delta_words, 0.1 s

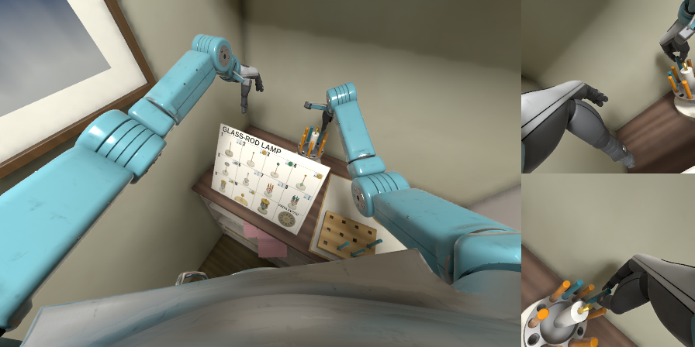R 260 471 562, 0 100 4, 45 -3 89, 0, tips 16 38 123, 16 59 125, 6 45 63. L -29 345 557, 10 99 12, -47 15 -87, 96, tips 15 12 123, 21 -106 124, 4 -106 125. Base. Camera 700, 0 82 57, 100 0 0

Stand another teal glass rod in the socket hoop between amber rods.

R down 6 near 2 tipaway 0t502512495i502487495m500500500 L right 0 B500500500
